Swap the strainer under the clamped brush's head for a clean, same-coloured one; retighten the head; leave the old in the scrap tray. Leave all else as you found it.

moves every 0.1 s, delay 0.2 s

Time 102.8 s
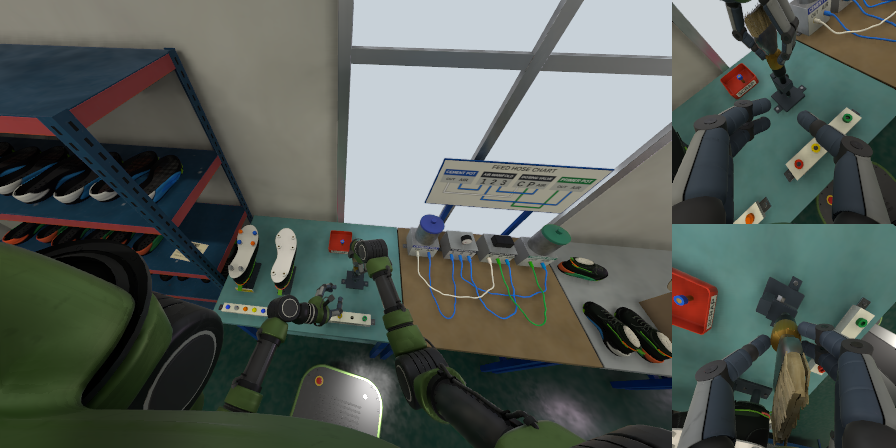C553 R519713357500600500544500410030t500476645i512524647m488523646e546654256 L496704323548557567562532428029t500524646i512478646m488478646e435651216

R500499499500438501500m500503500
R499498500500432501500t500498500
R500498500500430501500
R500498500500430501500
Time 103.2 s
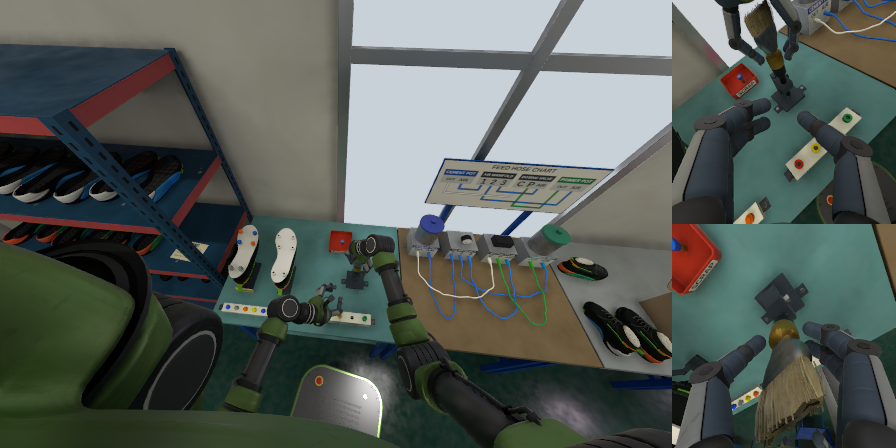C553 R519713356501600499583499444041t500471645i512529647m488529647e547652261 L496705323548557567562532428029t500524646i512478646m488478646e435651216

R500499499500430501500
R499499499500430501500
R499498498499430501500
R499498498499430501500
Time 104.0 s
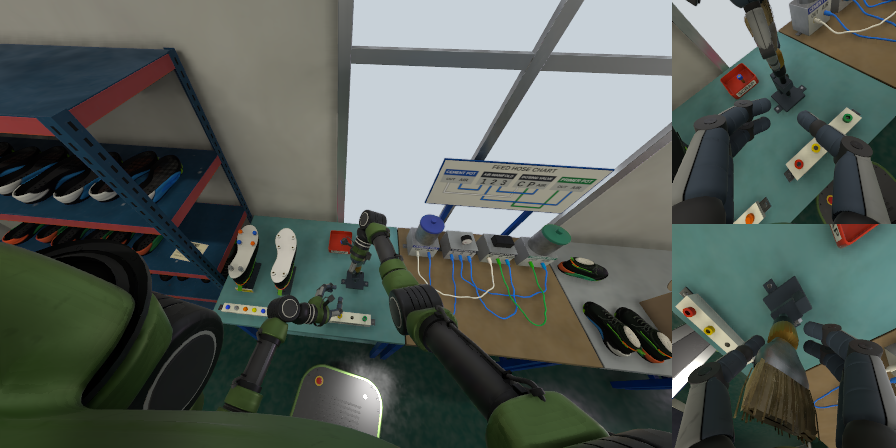C553 R519713356500600501548499588043t500470645i512530646m488529647e542634289 L496705322548557567562532428029t500524646i512478646m488478646e435651216

R500498497500429500500
R500498497500429500500
R501499498500430499500
R501499498500430499500
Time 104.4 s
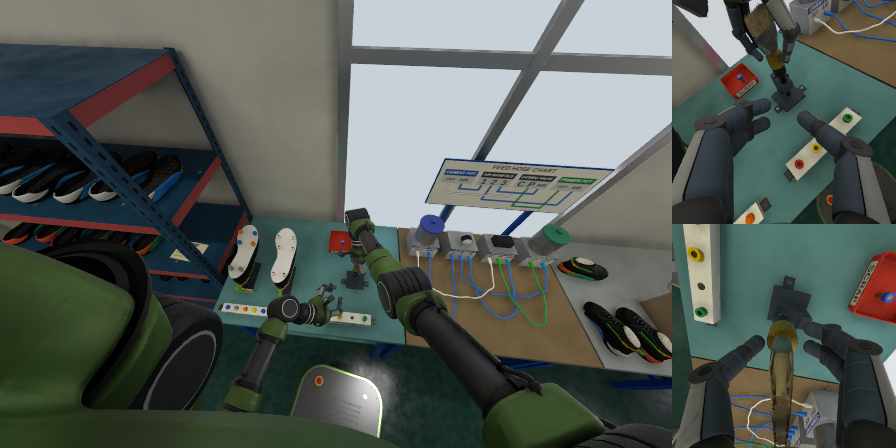C553 R519713356500600500477500597043t500470645i512530646m488529647e535627294 L496705322548557567562532428029t500524646i512478646m488478646e435651216

R502499498500430499500
R502499498500430499500
R502499498501430499500
R501499498501430499500
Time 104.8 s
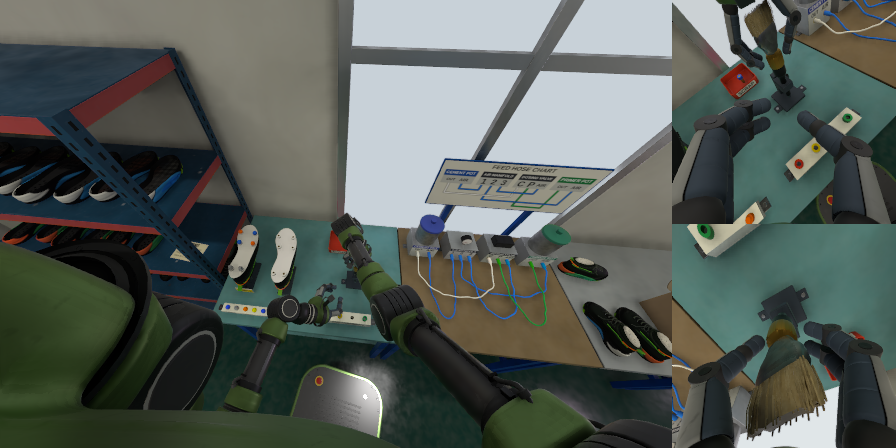C553 R519713356499600500408499539043t500470645i512530646m488529647e532636284 L496705322548557567562532428029t500524646i512478646m488478646e436651216

R501499498501430499500
R501499498501430499500
R501499499501430499500
R501499499501430500500
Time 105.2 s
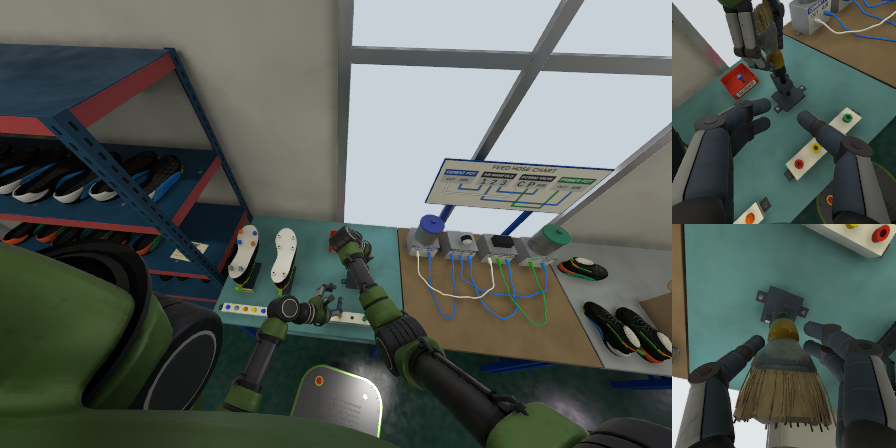C553 R519713356499600499409499458043t500470645i512530646m488529647e535647269 L496705322548557567562532428029t500524646i512478646m488478646e436651216

R501499500501431500500
R501499500501434500500
R501499501502451500500
R501499501502472501500
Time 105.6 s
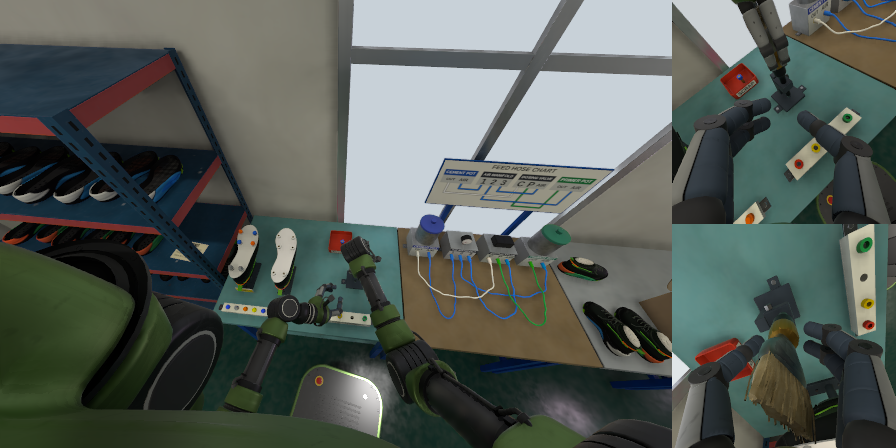C553 R519713356500600498470498405043t500470645i512530646m488529647e542653258 L496705323548557567562532428029t500524646i512478646m488478646e435651216

hold
hold
hold
hold
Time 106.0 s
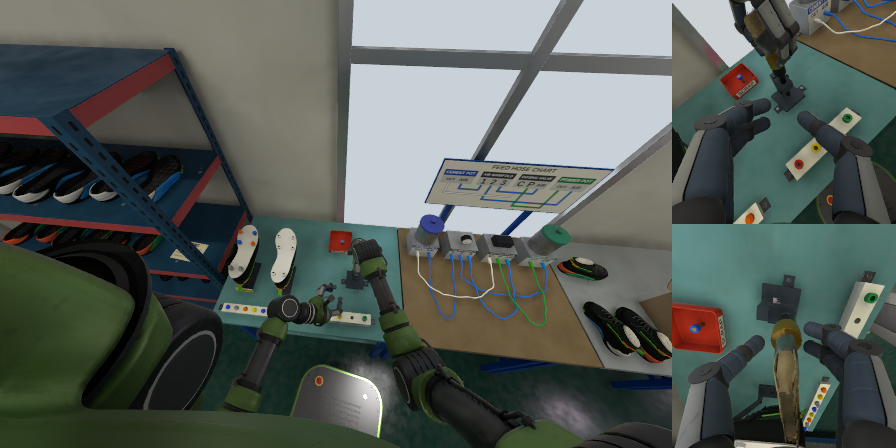C553 R519713357500600500514500401043t500470645i512530646m488529647e544654256 L496705323548557567562532428029t500524646i512478646m488478646e435651216

hold
hold
R501500498
hold
R500500498
R500500498
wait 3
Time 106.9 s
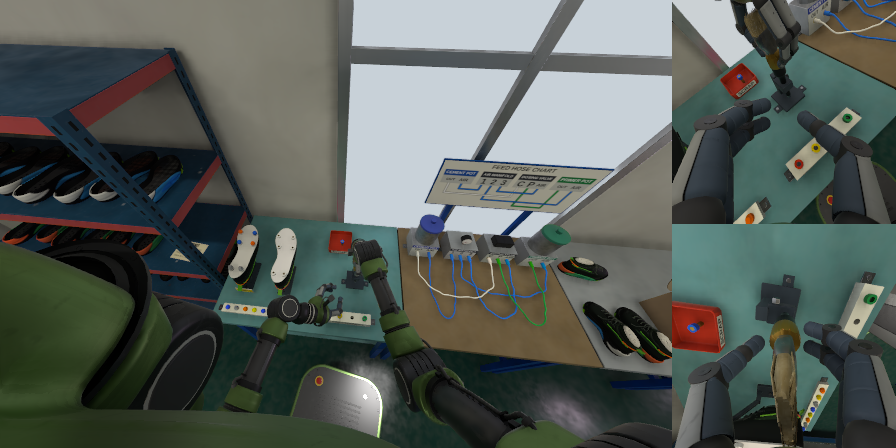C553 R519713356500600500514500401043t500470645i512530646m488529647e545654255 L496705323548557567562532428029t500524646i512478646m488478646e435651216

R500499499500502500500t500505500i500495500m500495500
R500499499500504500500
R500499499500505500500m500495500
R501499499500505500500t500505500i500495500m500495500
R500499499500505500500t500504500i500495500m500495500
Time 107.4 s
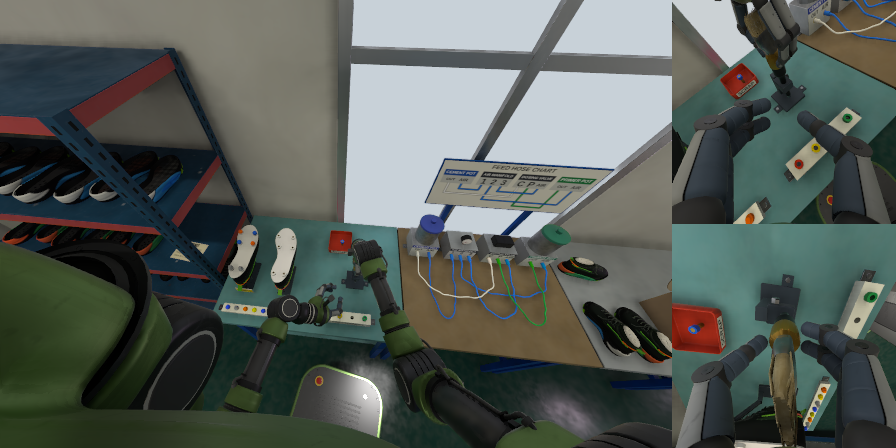C553 R519713356500600500512500401036t500473645i512527646m488526647e544654255 L496705323548557567562532428029t500524646i512478646m488478646e435651216

R500500499500505499500t500504500m500495500
R500500499500510500500t500499500i500495500m500500499
R501500499500517500500t500511496i500492497m500491497
R501500498500534500500t500523490i500483494m500482493
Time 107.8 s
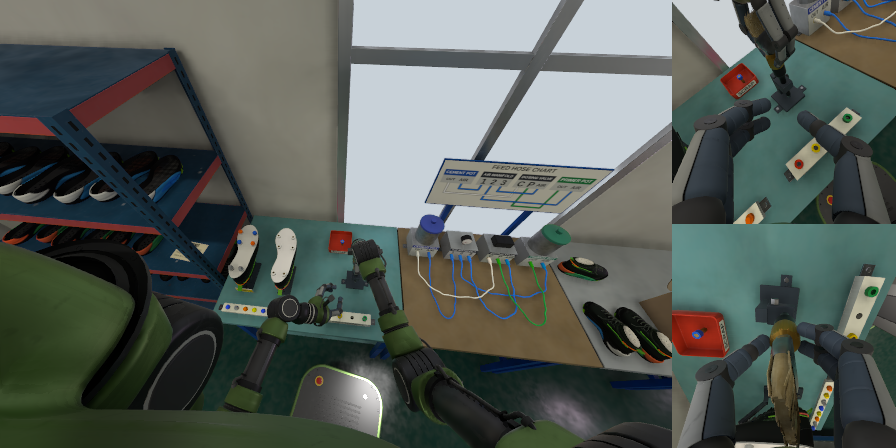C553 R519713356500600500505500400029t500476646i512522647m488522647e544654256 L496705323548557567562532428029t500524646i512478646m488478646e435651216

R500500499500550500500t500527488i500482493m500480493
R500499499500562499500t500524490i500484494m500483494
R500499499501567499500t500526488i500482493m500481493
R500499498501570499500t500528487i500479492m500478492
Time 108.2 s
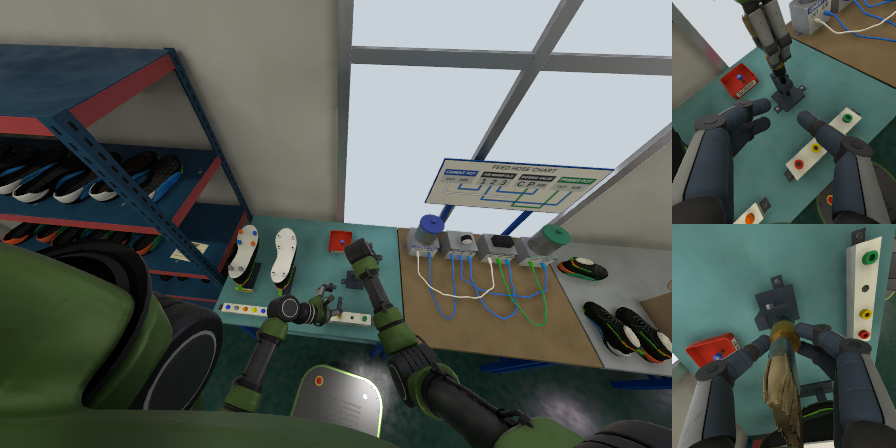C553 R519713356499600499463499407024t500478644i512520646m488520646e542653258 L496705322548557567562532428029t500524646i512478646m488478646e435651216

R500499498501571499500t500530485i500478491m500477491
R500499499500571499500
R500499499499571499500
R500498499499570499500
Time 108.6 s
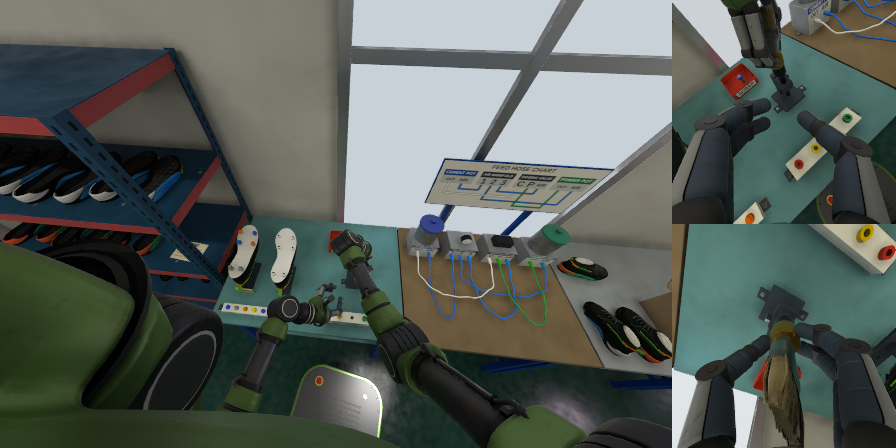C553 R520714356499600500407499464024t500479644i512520646m488520646e536648268 L496705323548557567562532428029t500524646i512478646m488478646e435651216

R500498499499570499500
R500498499499570500500
R500498499499571500500
R500498499499571500500
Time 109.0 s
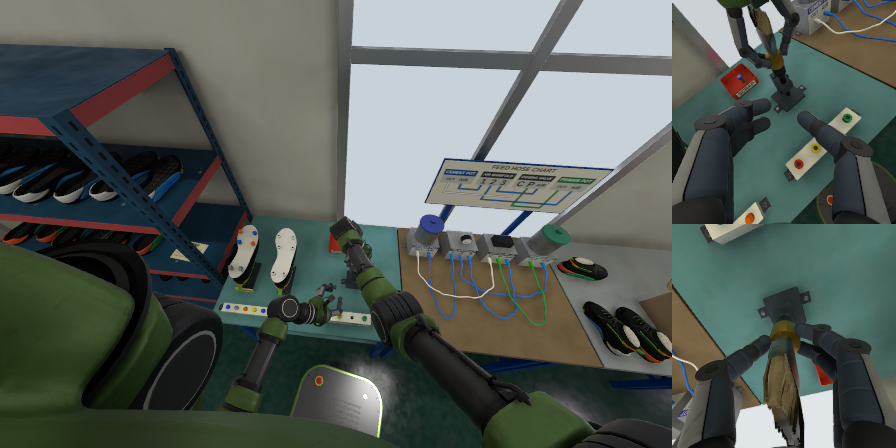C553 R520714356500600501410499544024t500479644i512520646m488520646e532637283 L496705323548557567562532428029t500524646i512478646m488478646e435651217

R500498499499571500500
R500498499499571501500
R500498499499571501500
R500498499499571501500
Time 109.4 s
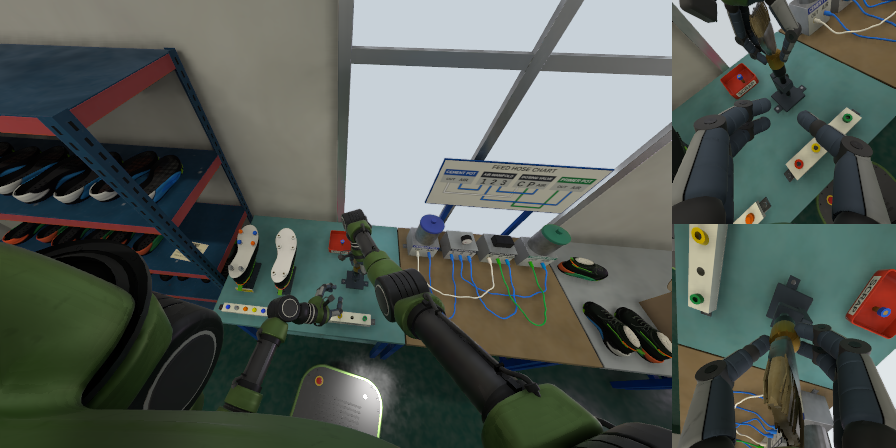C553 R520714356501600501473499596024t500479644i512519646m488520646e534627294 L496705323548557567562532428029t500524646i512478646m488478646e435651216

R500498500500571501500
R500499500500571502500
R500499500500571502500
R500498500500571502500
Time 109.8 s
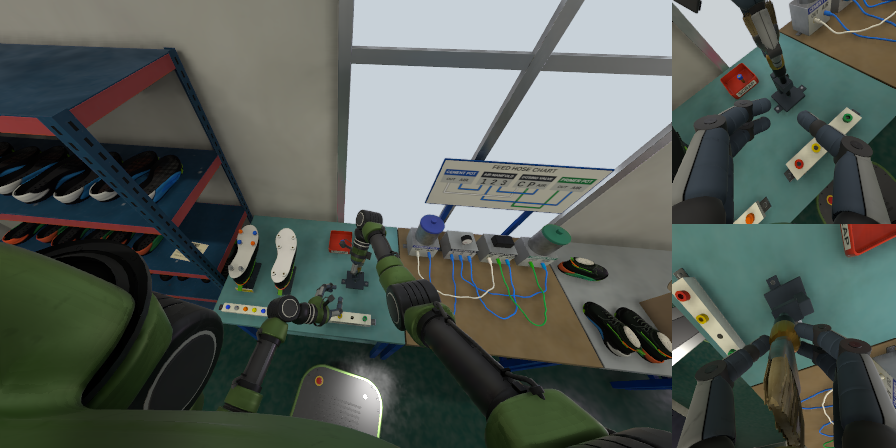C553 R519714356502600500553499585024t500479644i512519646m488520646e541633290 L496705322548557567562532428029t500524646i512478646m488478646e436651216

R500498499501571502500
R500498499501571502500
R501498499501571502500
R501499499501571501500
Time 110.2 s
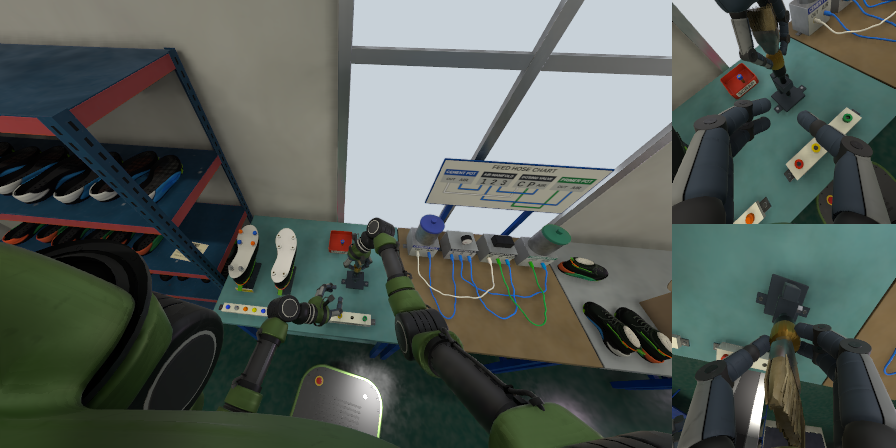C553 R519714356502600499598499518024t500479644i512519646m488520646e546644276 L496705322548557567562532428029t500524646i512478646m488478646e435651216

R501499499501571501500
R501498499502569501500
R501498499502566501500
R500498499503550501500
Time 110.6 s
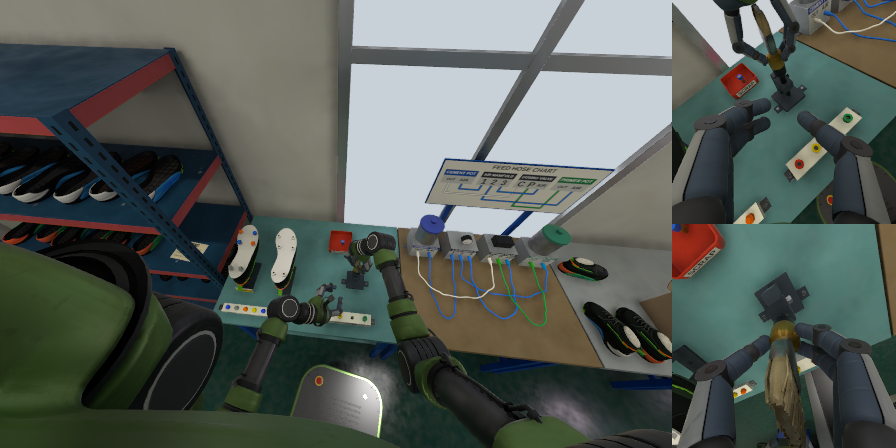C553 R520714356501600498579498438024t500479644i512519646m488520646e547652262 L496705322548557567562532428029t500524646i512478646m488478646e436651216

hold
R500498499502512500500
hold
hold
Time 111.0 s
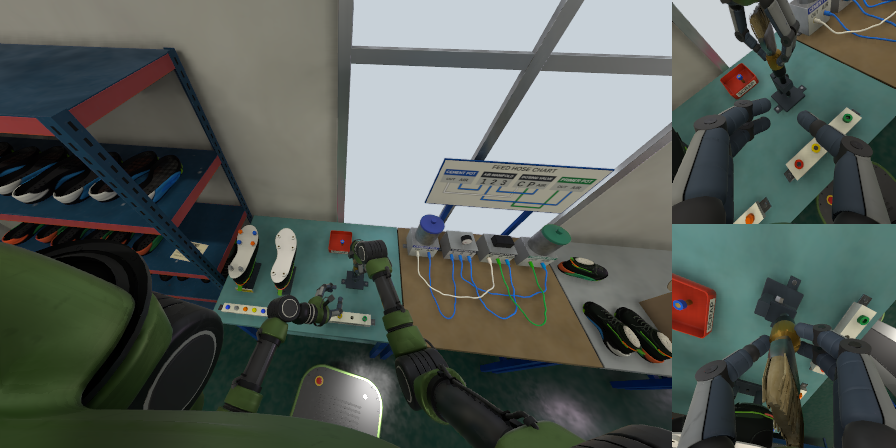C553 R519714356500600500537500407024t500479644i512519646m488520646e546654256 L496705322548557567562532428029t500524646i512478646m488478646e435651216

hold
R500498499501497500500t500520492i500485495m500485495
R500498499501495500500t500505499i500496499m500496499
R500498499500494500500t500499500i500501500m500501500
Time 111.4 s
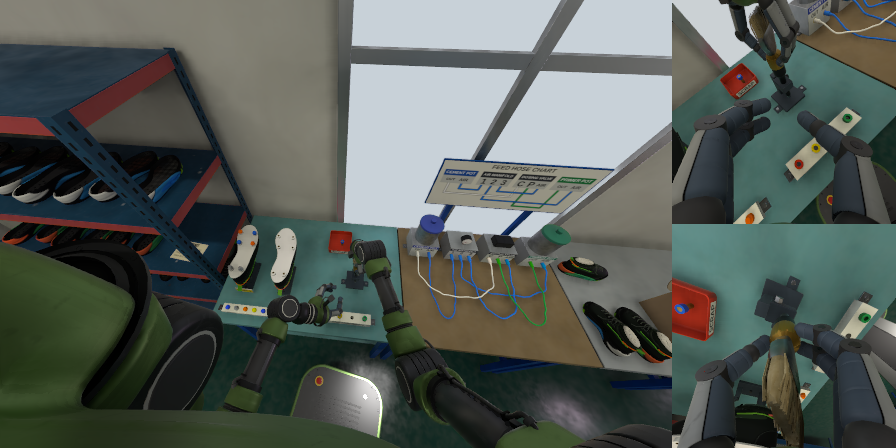C553 R519714356500600500535500406024t500479644i512520646m488520646e545654256 L496705322548557567562532428029t500524646i512478646m488478646e435651216

R500498499500494500500t500498500i500502500m500502500
R500499499500489500500t500497500i500503500m500503500
R500499499500480500500t500495500i500506500m500506500
R500499498500464500500t500494500i500507500m500507500
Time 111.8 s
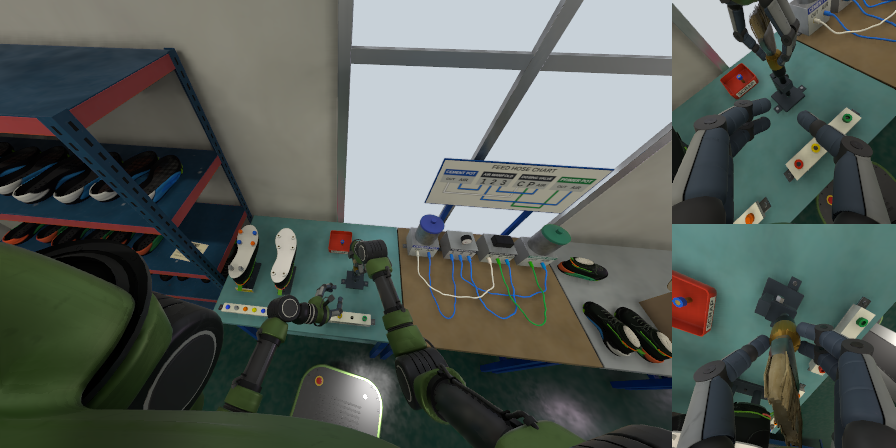C553 R519713356500600500542500409029t500476645i512522646m488522646e546654256 L496705323548557567562532428029t500524646i512478646m488478646e435651216

R500499498500449501500t500496500i500505500
R501499499500438501500
R500499500500432501500t500499500
R500499500501430501500t500499501
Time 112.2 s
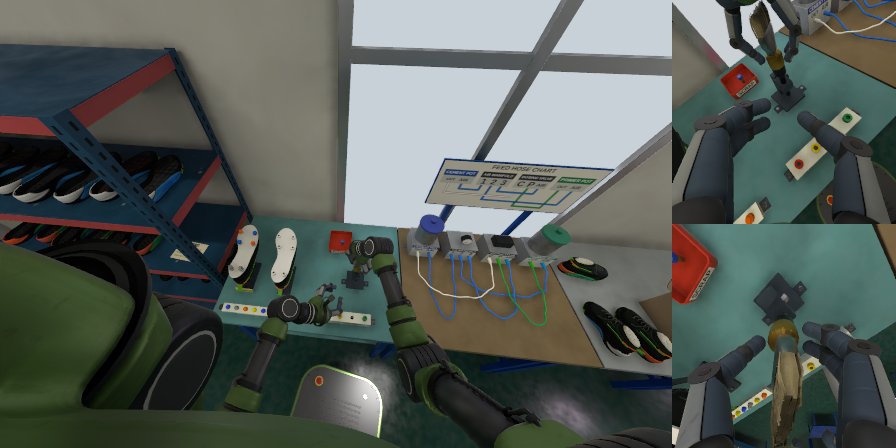C553 R519714356501600499570499429041t500471645i512528646m488528646e547653259 L496705323548557567562532428029t500524646i512478646m488478646e435651216

R499499500500430501500
R499498499500430501500
R499498499500430501500
R500498498499430501500
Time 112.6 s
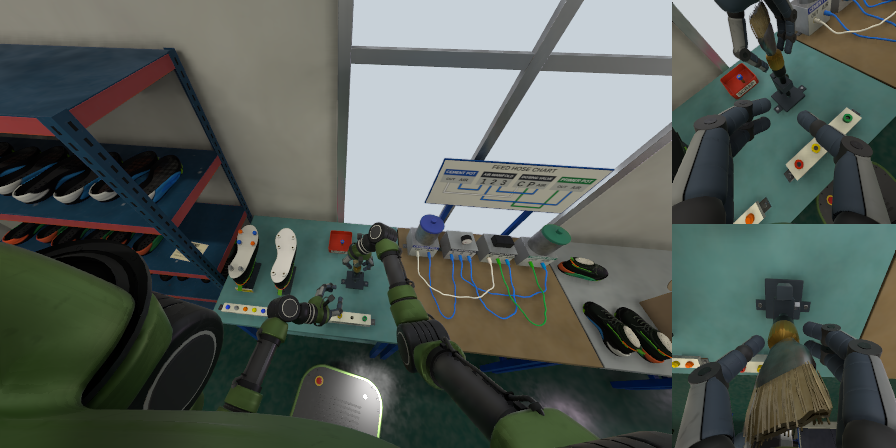C553 R519714356501600500599499513043t500469645i512529646m488529646e547648271 L496705322548557567562532428029t500524646i512478646m488478646e435651216

R500498498499430500500
R500498498499430500500
R500498498499430500500
R500498498499430500500
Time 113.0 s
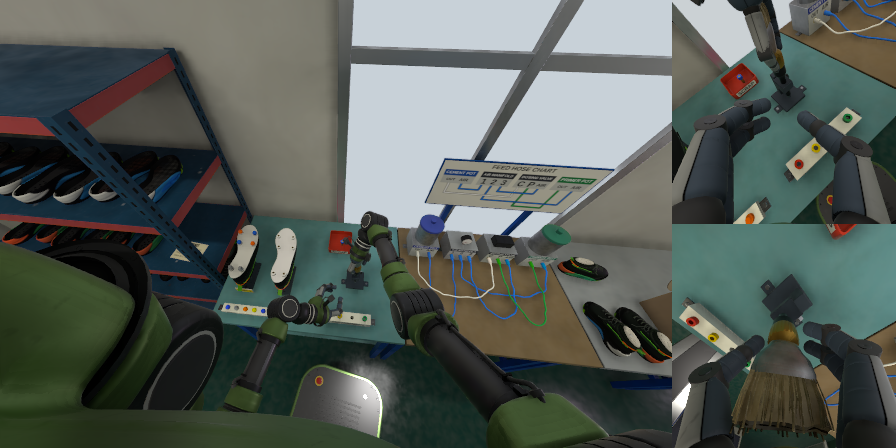C553 R520714356500600501557499582043t500469646i512529646m488529646e543637286 L496705322548557567562532428029t500524646i512478646m488478646e435651216

R500498498499430500500
R500498498499430500500
R500499498499430500500
R500499498500430499500
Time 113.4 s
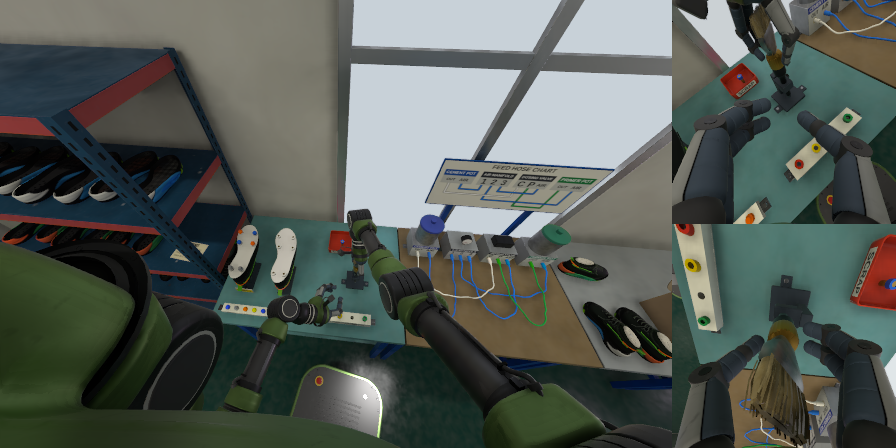C553 R520714356500600501488499599043t500469646i512529646m488529646e536627294 L496705322548557567562532428029t500524646i512478646m488478646e435651216

R501499498500430499500
R501499498501430499500
R502499498500433499500
R502499497500451499500
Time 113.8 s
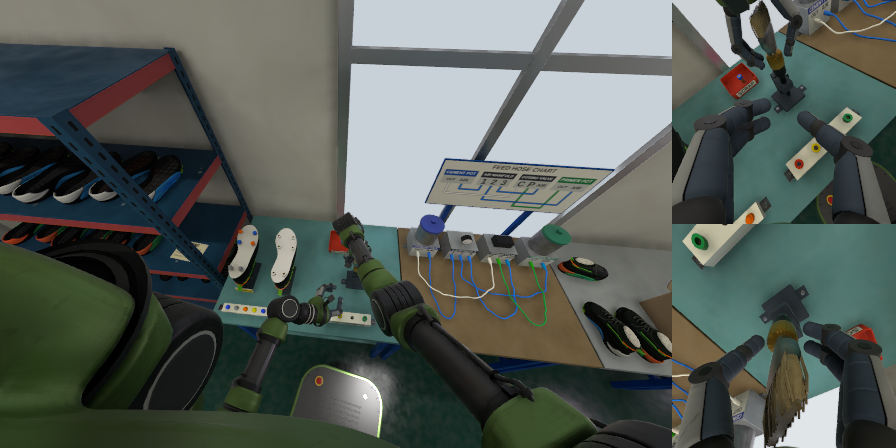C553 R519714356499600500413499549043t500469646i512529646m488529646e532632288 L496705322548557567562532428029t500524646i512478646m488478646e436651216

R502499498500473499500
hold
hold
hold
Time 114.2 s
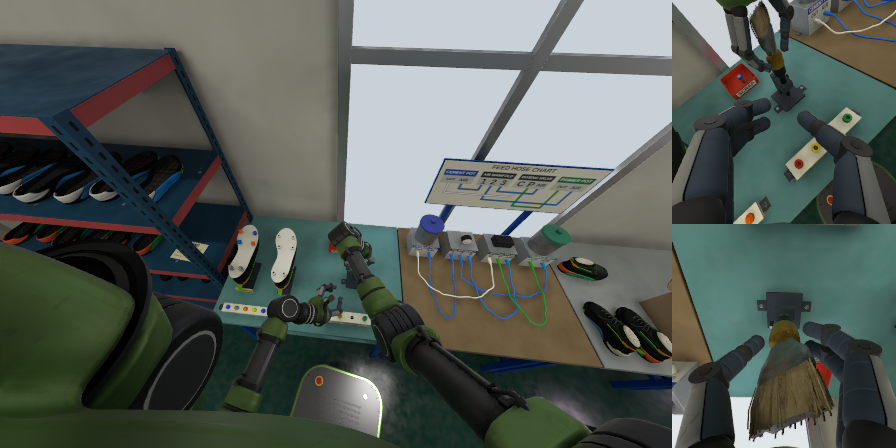C553 R520713356500600500400500498043t500469646i512529646m488529646e533642277 L496704323548557567562532428029t500524646i512478646m488478646e435651216

hold
R500499498500503500500t500505500i500496500m500496500
R500499498500505500500
R501499499500505500500t500505500i500496500m500496500
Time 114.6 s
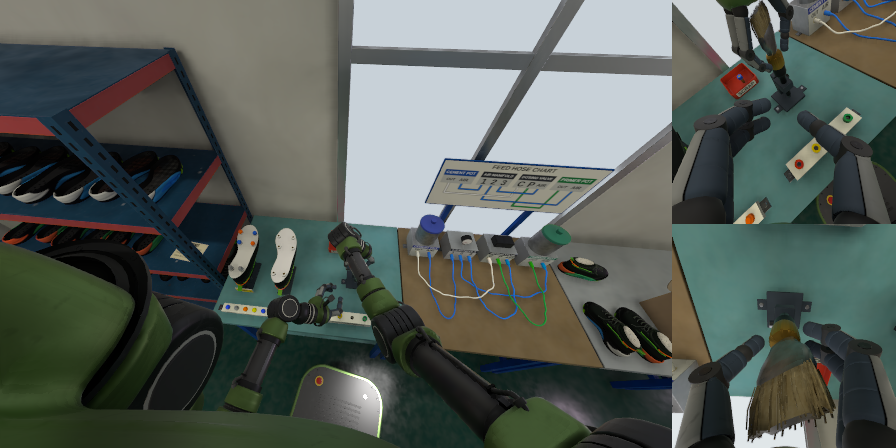C553 R520714356500600500400500497043t500469646i512529646m488529646e533642276 L496705322548557567562532428029t500524646i512478646m488478646e436651216

R501499499500505500500t500505500i500496500m500496500
R501499499500505500500t500505500i500496500m500496500
R500499499501505500500t500505500i500496500m500496500
R500499499501509500500t500500499i500496500m500496500
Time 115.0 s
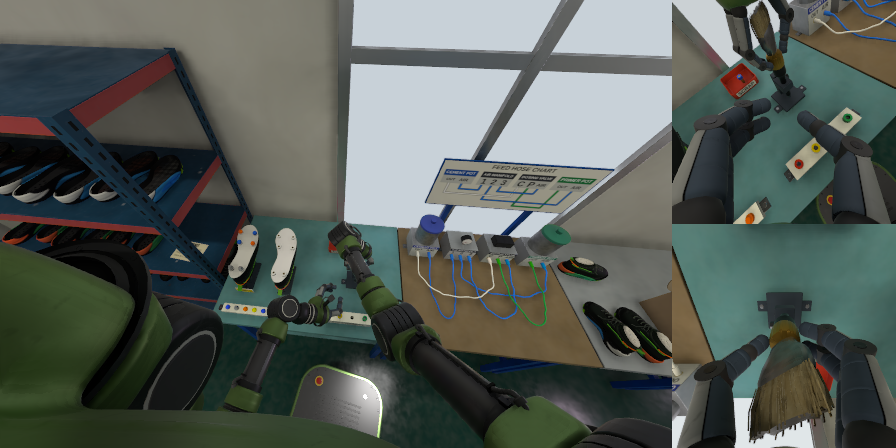C553 R520714356500600499400500503032t500476646i512524646m488524646e532641277 L496705322548557567562532428029t500524646i512478646m488478646e435651216

R500499498500516500500i500501500m500496500
R500499498500526500500t500499499i500501500m500496500
R501499499500535500500t500508498i500496499m500497499
R501499499500540500500t500520494i500486496m500488496
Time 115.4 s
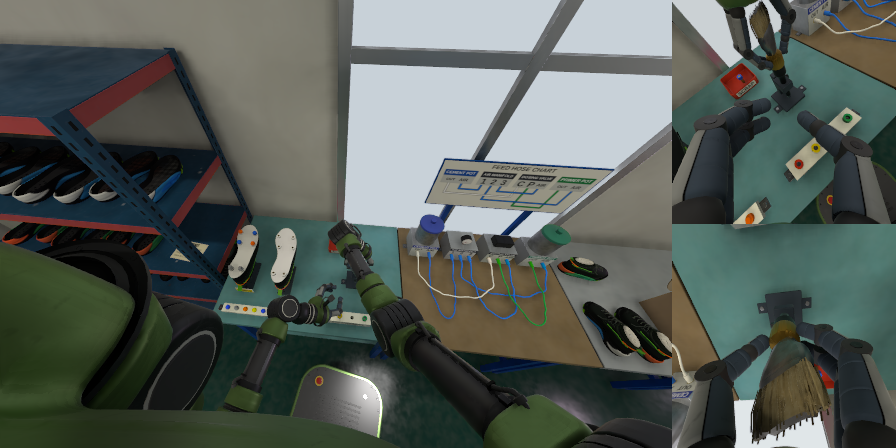C553 R519714356500600500401500517029t500475645i512522646m488521647e532640279 L496704322548557567562532428029t500524646i512478646m488478646e435651216

R501499498500542500500t500522492i500484495m500487495
R500499498500539500500t500517494i500488496m500489496
R500499499500536500500t500519492i500486495m500486495
R500499499499534500500t500522491i500484494m500484494
